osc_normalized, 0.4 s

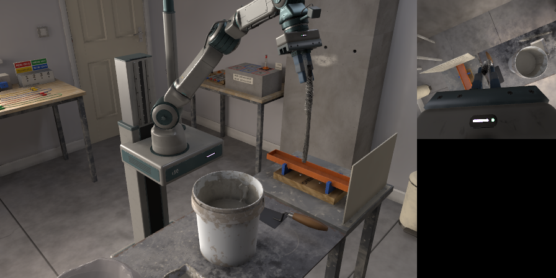R 662 13 1307, 41 -13 -90, -31 -95 -1, 12. Base. Camera 1146 -819 1567, -65 63 -42, 70 71 -2

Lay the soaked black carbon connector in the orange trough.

[0.137, 0.627, -0.258, -0.010, 0.050, 0.253, 1.00, 0.000, 0.000, 0.000]
